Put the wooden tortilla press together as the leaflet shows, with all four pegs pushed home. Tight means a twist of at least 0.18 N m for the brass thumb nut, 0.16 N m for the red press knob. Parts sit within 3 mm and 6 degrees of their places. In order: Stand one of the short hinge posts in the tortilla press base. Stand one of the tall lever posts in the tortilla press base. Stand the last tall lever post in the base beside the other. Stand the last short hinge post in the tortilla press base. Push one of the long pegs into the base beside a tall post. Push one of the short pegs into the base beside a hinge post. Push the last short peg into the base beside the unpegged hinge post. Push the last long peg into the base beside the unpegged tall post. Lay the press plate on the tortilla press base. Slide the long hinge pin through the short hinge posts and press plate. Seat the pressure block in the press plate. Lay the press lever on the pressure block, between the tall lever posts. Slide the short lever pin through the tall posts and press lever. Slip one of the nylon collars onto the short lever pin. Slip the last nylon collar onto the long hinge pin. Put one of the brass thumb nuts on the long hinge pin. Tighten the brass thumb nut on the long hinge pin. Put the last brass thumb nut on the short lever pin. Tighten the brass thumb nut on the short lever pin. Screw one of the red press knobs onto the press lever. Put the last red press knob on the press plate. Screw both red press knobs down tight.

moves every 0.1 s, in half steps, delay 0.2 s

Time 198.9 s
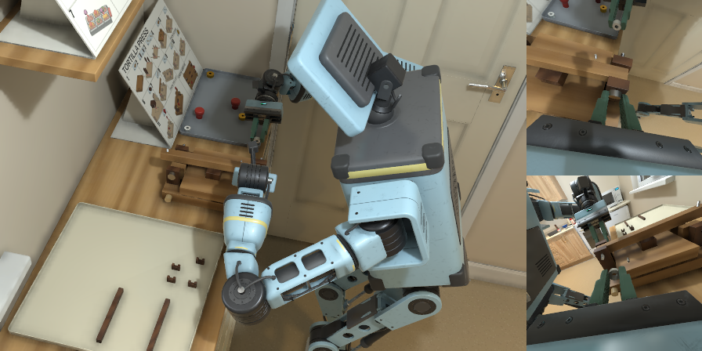C545 R529819603482518403403512520018e612814679 L528822566510573567599500485020e521800454

R507516481491498508500
R501506496498500501500
hold
hold
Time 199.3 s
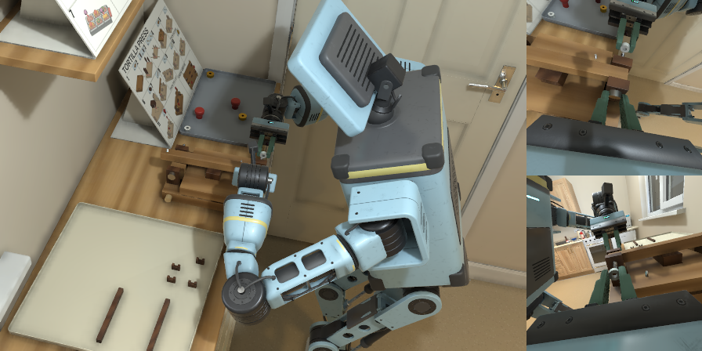C545 R533821593482499402402500518018e616826670 L528822566510573567599500485020e521800454

R496500491
R493500481
R493498479
R495498482502500501500
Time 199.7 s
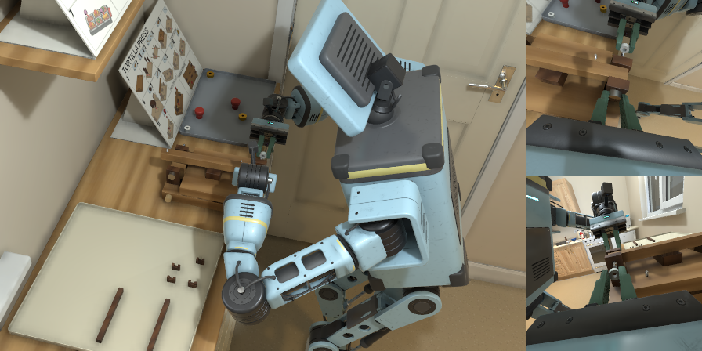C545 R532821592482500402402501518018e615826670 L528822566510573567599500485020e521800454

R496500486
R497500489
hold
hold
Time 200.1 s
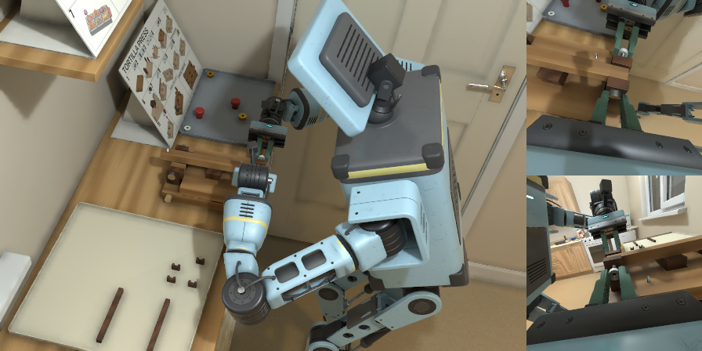C545 R531821589482500402402500518018e613827669 L528822566510573567599500485020e521800454

hold
R502502499
R505502505
hold
